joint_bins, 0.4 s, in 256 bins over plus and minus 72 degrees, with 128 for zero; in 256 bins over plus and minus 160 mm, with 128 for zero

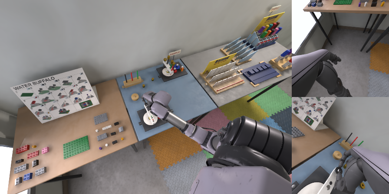R joints -12 17 115 4 -68 30, 422 -354 109, 3 11 -99, 94 -34 -1, 9, tips 16 29 109, 22 61 109, 5 45 64, -12 42 58, -28 40 52. L joints -62 26 133 20 -56 35, 77 288 52, -41 -34 -84, -86 -17 49, 96, tips 15 12 123, 26 -105 124, 5 -106 125, -16 -106 122, -40 -102 103. Torso joints 540. Base. Head -53 60. Camera 200 -53 855, 30 -40 -87, -80 -60 0

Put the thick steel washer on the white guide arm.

128 127 126 127 130 128 21 128 124 130 128 131 129 128 128 128 128 128 128 128 128 128 128 128 128 128 128 128 255 128 128 128 128 128 128 128 128 128 128 128 128 128 128 128 128 128 128 128 128 128
